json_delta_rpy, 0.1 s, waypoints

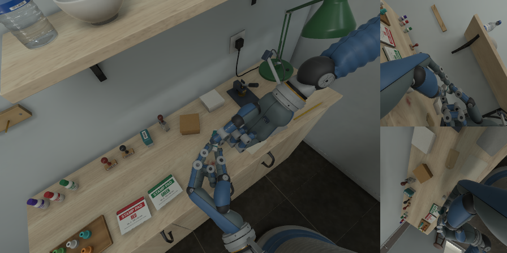R 647 98 981, 10 99 -12, 12 -13 -98, 6, tips 27 52 198, 29 95 200, 11 72 101, -19 69 90. L 624 133 974, 70 -70 17, -71 -71 0, 0, tips 9 -62 198, 45 -90 200, 11 -70 113, -19 -67 100. Camera 432 257 1485, 52 -20 -83, -54 -83 -14

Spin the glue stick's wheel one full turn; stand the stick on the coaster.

{"right": {"position": {"x": -0.5, "y": 0.8, "z": 0.4}, "rotation": {"roll": 0.1, "pitch": 0.1, "yaw": 0.1}, "grip": 0.00, "thumb": {"thumb_x": 2.7, "thumb_y": 21.7, "thumb_z": -6.8}, "index": {"index_x": 3.0, "index_y": -21.1, "index_z": -7.0}, "middle": {"middle_x": 0.0, "middle_y": 0.0, "middle_z": -0.1}, "ring": {"ring_x": 0.1, "ring_y": -0.9, "ring_z": 0.8}}, "left": {"position": {"x": 0.0, "y": 0.7, "z": -0.6}, "rotation": {"roll": 0.4, "pitch": 0.2, "yaw": -0.3}, "grip": 0.02, "thumb": {"thumb_x": 2.2, "thumb_y": 9.0, "thumb_z": 0.0}, "index": {"index_x": -2.3, "index_y": -9.0, "index_z": -0.1}, "middle": {"middle_x": 0.0, "middle_y": 0.0, "middle_z": 0.1}, "ring": {"ring_x": 0.0, "ring_y": 0.0, "ring_z": 0.1}}}
